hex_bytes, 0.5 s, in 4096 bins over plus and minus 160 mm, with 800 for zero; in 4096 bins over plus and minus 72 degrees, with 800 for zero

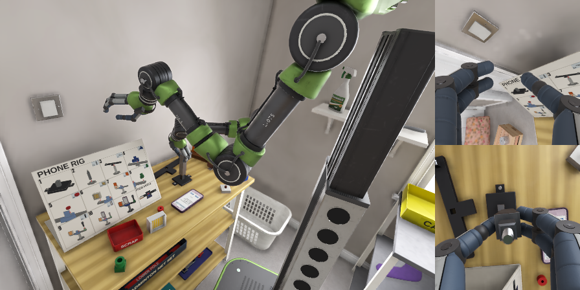R -95 614 982, 25 94 25, 78 -4 -63, 20, tips 0 -18 144, 12 19 146, -12 19 146. L -320 315 748, -87 46 19, 50 76 42, 34, tips 0 26 145, 12 -25 146, -12 -25 146. Base. Camera 776, 6 47 88, 99 -13 0

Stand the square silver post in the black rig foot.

8007CC8898037FC816F528008008008008008008008008007FE7FF7FE800800800BB7800800800800800800800800800800800800
